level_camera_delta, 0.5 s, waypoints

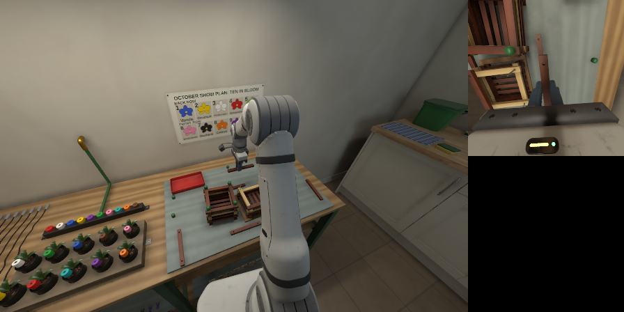R 25 566 622, 0 100 1, -33 -1 95, 15. Camera 726, 0 62 79, 100 0 0

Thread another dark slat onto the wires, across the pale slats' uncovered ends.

R544492444500497499485
